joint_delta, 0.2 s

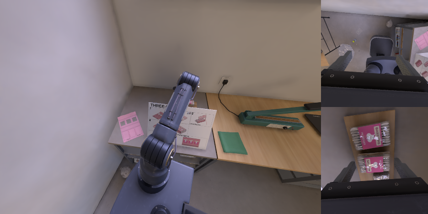R joints 99 48 15 60 -13 54 -94, 41 -765 39, 0 0 -100, 16 -99 0, 96. L joints -29 17 -3 56 -19 115 20, 411 171 549, 0 0 -100, 0 -100 0, 110. Torso joints 568. Base. Head -70 51. Camera -2 -74 776, 22 -59 -77, -94 -35 0

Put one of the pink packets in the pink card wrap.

R498514498496498490501500 B500500500 E501500
